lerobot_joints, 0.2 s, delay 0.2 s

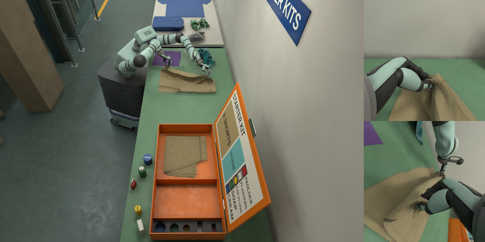R joints 152 55 -83 125 -130 112 -142, 488 -44 110, 12 -33 -94, 94 35 0, 0, tips 13 31 104, 18 41 105, 3 40 106. L joints 128 47 -96 69 73 -27 126, 821 -7 85, 29 -81 -52, -94 -33 0, 0, tips 12 -31 105, 19 -42 106, 4 -43 104. Torso joints 33. Base. Camera 1210 -1520 1238, -25 62 -74, 93 37 0
{"right_j1.pos": 151.7, "right_j2.pos": 54.8, "right_j3.pos": -83.3, "right_j4.pos": 124.8, "right_j5.pos": -130.0, "right_j6.pos": 112.3, "right_j7.pos": -142.5, "right_grip.pos": 0, "right_thumb_x.pos": 13.2, "right_thumb_y.pos": 30.8, "right_thumb_z.pos": 104.5, "right_index_x.pos": 18.4, "right_index_y.pos": 41.0, "right_index_z.pos": 105.1, "right_middle_x.pos": 3.2, "right_middle_y.pos": 39.5, "right_middle_z.pos": 105.9, "left_j1.pos": 128.2, "left_j2.pos": 46.5, "left_j3.pos": -96.0, "left_j4.pos": 69.0, "left_j5.pos": 73.1, "left_j6.pos": -27.1, "left_j7.pos": 125.5, "left_grip.pos": 0, "left_thumb_x.pos": 12.2, "left_thumb_y.pos": -31.0, "left_thumb_z.pos": 105.3, "left_index_x.pos": 18.6, "left_index_y.pos": -42.4, "left_index_z.pos": 105.6, "left_middle_x.pos": 3.8, "left_middle_y.pos": -42.6, "left_middle_z.pos": 104.3, "t1.pos": 32.8, "forward.pos": 0.0, "left.pos": 0.0, "turn_left.pos": 0.0}

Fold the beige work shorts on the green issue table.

{"right_j1.pos": 149.7, "right_j2.pos": 61.9, "right_j3.pos": -78.7, "right_j4.pos": 124.2, "right_j5.pos": -125.5, "right_j6.pos": 108.3, "right_j7.pos": -146.5, "right_grip.pos": 0, "right_thumb_x.pos": 19.4, "right_thumb_y.pos": 71.9, "right_thumb_z.pos": 77.6, "right_index_x.pos": 12.8, "right_index_y.pos": 11.9, "right_index_z.pos": 85.8, "right_middle_x.pos": 5.3, "right_middle_y.pos": 23.2, "right_middle_z.pos": 95.1, "left_j1.pos": 132.1, "left_j2.pos": 44.2, "left_j3.pos": -99.1, "left_j4.pos": 64.9, "left_j5.pos": 86.9, "left_j6.pos": -29.3, "left_j7.pos": 114.1, "left_grip.pos": 0, "left_thumb_x.pos": 19.6, "left_thumb_y.pos": -74.9, "left_thumb_z.pos": 76.4, "left_index_x.pos": 13.0, "left_index_y.pos": -12.2, "left_index_z.pos": 86.5, "left_middle_x.pos": 4.4, "left_middle_y.pos": -30.9, "left_middle_z.pos": 96.6, "t1.pos": 32.1, "forward.pos": -0.1, "left.pos": 0.1, "turn_left.pos": 0.0}
